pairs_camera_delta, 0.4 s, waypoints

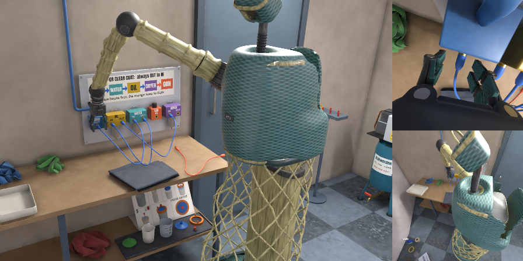R -568 -21 2113, -8 88 47, 86 -18 49, 60. Base. Camera 1774, 3 -93 -36

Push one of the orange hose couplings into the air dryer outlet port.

position x=+22 y=-17 z=-45 rotation rx=-0.1 ry=+0.1 rz=+0.0 grip=+1 | base forward=+0 left=+0 turn_left=+0.0
